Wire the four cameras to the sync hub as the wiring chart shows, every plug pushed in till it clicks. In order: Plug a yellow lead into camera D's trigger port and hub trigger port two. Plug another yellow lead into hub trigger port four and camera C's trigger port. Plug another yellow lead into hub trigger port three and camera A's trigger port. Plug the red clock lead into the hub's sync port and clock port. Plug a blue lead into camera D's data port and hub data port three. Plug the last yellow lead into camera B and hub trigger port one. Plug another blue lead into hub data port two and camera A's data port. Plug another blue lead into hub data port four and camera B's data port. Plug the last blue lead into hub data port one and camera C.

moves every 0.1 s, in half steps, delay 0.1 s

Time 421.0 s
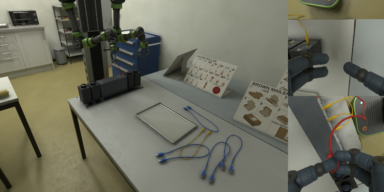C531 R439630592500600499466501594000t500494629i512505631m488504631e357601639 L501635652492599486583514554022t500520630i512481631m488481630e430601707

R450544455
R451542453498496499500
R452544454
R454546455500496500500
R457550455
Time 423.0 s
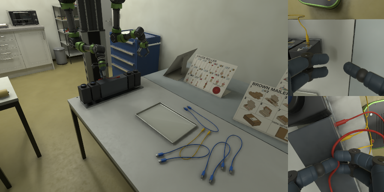C531 R419657570500600500460500592000t500494629i512505631m488504631e346602642 L501635652492599486583514554022t500520630i512481631m488481630e430601707

R501504489500488500500
R502506485500484500500
R503506486500484500500t500508495i500493496
R501504489500488500500t500503497i500498498m500499498
Rt500492499i500508499m500509499
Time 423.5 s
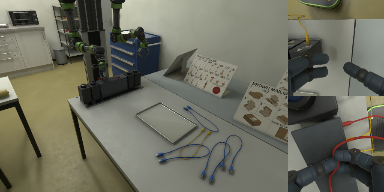C531 R420658567500600500452500587000t500494629i512505631m488504631e347602641 L501635652492599486583514554022t500520630i512481631m488481630e430601707

Rt500485500i500514500m500514499
R499498502t500484502i500515501m500516501
Rt500489501
Rt500496500m500505500
Rt500499500i500501500m500501500
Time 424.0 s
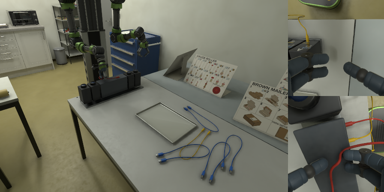C531 R420658567500600500450500587025t500478629i512520631m488520631e347602640 L501635652492599486583514554022t500520630i512481631m488481630e430601707

hold
hold
R499498502
R499486502
R499470502
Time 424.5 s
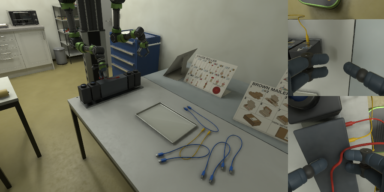C531 R420658567500600500450500587025t500478629i512521631m488520630e347602640 L501635652492599486583514554022t500520630i512481631m488481630e430601707

R499460502
R502458504
R523468513503498499500t500503499i500498499m500498499
R546480524504494500500t500502500i500498500m500499500
R565488532505492498500t500503499i500497499m500498499
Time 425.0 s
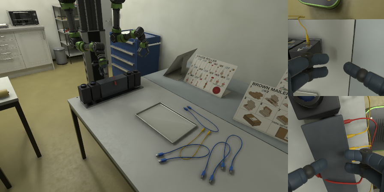C531 R422650568500600501450500586023t500479629i512520630m488520630e348602640 L501635652492599486583514554022t500520630i512481631m488481630e430601707

R572490536506492497500t500500501i500500501m500500501
R571492538506492497500
R572490536506492497500
R569492537506492497500
R566490533506492497500
